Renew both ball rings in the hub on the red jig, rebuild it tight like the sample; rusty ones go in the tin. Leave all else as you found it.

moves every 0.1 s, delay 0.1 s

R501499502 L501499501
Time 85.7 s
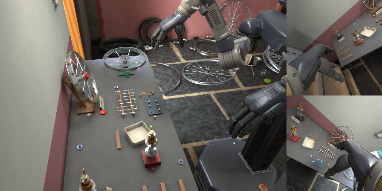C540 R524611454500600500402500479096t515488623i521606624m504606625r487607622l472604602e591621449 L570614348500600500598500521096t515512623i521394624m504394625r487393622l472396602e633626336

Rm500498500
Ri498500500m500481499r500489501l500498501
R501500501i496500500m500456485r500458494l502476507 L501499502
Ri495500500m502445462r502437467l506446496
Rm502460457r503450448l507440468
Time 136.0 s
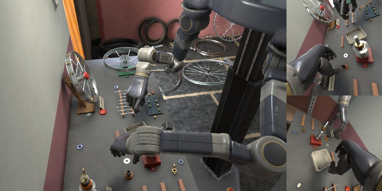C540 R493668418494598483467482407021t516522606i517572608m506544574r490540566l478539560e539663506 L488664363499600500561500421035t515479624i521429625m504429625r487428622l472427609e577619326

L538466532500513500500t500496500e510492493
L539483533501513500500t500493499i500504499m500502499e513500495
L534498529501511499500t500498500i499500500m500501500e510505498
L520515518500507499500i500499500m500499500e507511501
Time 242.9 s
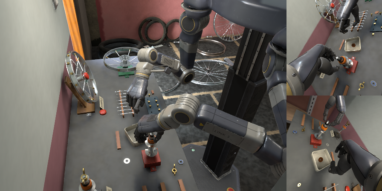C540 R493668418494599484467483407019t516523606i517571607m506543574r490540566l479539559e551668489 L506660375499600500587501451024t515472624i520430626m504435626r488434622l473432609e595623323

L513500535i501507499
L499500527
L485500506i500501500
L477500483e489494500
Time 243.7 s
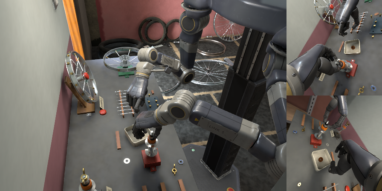C540 R493668419494598484467483407019t516523606i517571607m506543574r490540566l479539559e551668489 L502660375500600500587500451023t515473625i521435625m504435626r488434622l473432609e592622323

L524500517
L522499533
L513500536e488501502
L499500526i500503499
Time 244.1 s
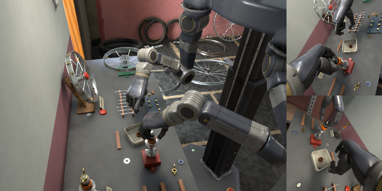C540 R493668419494599484467483407019t516523606i517571607m506543574r490540566l479539559e551668489 L510660384500600500587500451023t515472624i521434626m503433626r487433622l473432609e593624323

L485500506
L476500484
L480500471
L492500468i500499501
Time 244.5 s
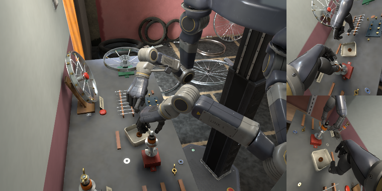C540 R493668419494598484467483407019t516523606i517571607m506543574r490540566l479539559e550668489 L503660382501600501587500450023t519474625i521435625m504435626r488434622l473432609e588623324

L504500475e517498495
L519500497
L524499517
L522499532
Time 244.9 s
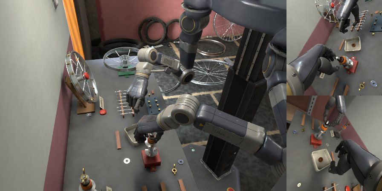C540 R493668418494599484467483407019t516523606i517571607m506543574r490540566l479539559e551668489 L506660375499600500587501451024t515472624i520430627m504435626r488434622l473432609e595623323

L513500535i501507498
L499500527
L485500506m501502499e481495502
L476500484e488493500
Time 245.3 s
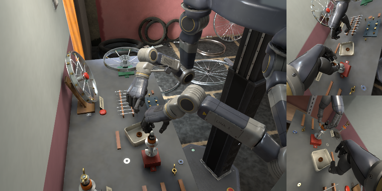C540 R493668419494598484467483407019t516523606i517571607m506543574r490540566l479539559e551668489 L508660387500600500587500450021t515472624i521435625m504435626r488434622l473432609e589624324

L480500471e500495498
L492500468
L498499472
L501500488
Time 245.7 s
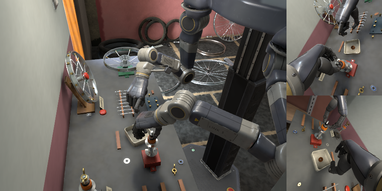C540 R493668419494598484467483407019t516523606i517571607m506543574r490540566l479539559e551668489 L502660375500600500587500451023t516473625i521435625m504435625r488434622l473432609e591622323

hold
hold
hold
hold
